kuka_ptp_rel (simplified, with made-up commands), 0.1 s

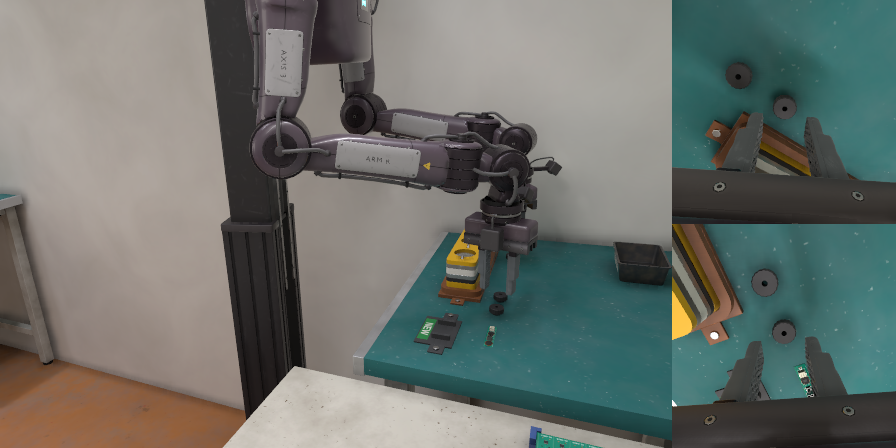R joints -12 3 -14 96 0 -84 -48, 375 -149 59, 0 0 -100, 89 -46 0, 36. L joints 0 0 -18 84 -2 -85 37, 432 109 59, 0 0 -100, 30 -96 0, 36. Torso joints 902. Base. Camera 278 -992 446, -21 93 -31, 98 20 -5

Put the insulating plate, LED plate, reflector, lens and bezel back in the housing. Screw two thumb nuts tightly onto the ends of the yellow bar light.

R: PTP_REL {A1 0.26, A2 -0.04, A3 -0.07, A4 -1.29, A5 -0.02, A6 1.03, A7 0.08}
L: PTP_REL {A1 0.22, A2 -0.04, A3 -0.07, A4 -1.30, A5 0.07, A6 1.08, A7 0.00}
